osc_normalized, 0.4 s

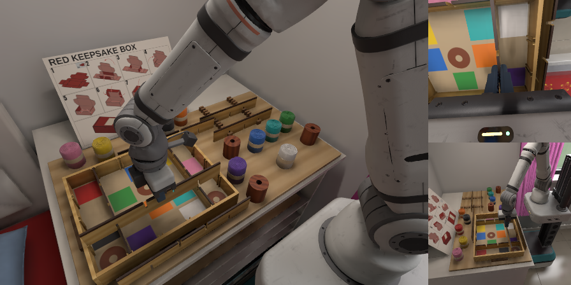R 402 301 115, 0 -3 -100, -100 0 0, 3. Base. Camera 75 399 593, 58 -44 -68, -57 -82 5

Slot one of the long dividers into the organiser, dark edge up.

[-0.001, -0.002, -0.031, 0.033, -0.002, 0.001, 1.00, 0.000, 0.000, 0.000]
